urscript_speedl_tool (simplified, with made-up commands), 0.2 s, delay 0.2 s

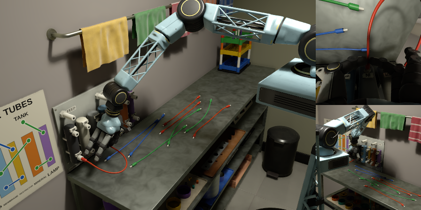R -260 778 1086, -23 97 1, -56 -12 -82, 2, tips 0 -15 158, 30 106 171, 0 11 160, -30 106 171. Base. Camera 867, -2 46 89, 100 4 0

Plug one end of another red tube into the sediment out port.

speedl(in_tool([0.020, -0.003, -0.039, -0.01, 0.01, -0.04]), a=5)
rq_move(227)
set_thumb([0.000, 0.000, 0.000])
set_index([0.000, 0.009, -0.006])
set_middle([0.000, -0.005, 0.000])
set_ring([0.000, 0.015, -0.014])
set_base([0.000, 0.000, 0.00])
